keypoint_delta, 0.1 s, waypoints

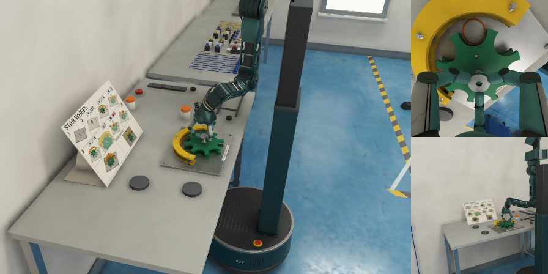R 17 978 1449, 0 100 0, 100 0 -10, 34, tips 0 -26 136, 21 12 136, -22 12 136. Base. Camera 1053, 1 56 83, 100 -2 0

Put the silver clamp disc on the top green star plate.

R501512498514501499485501502t500511493i484490488m516491490 B500500500
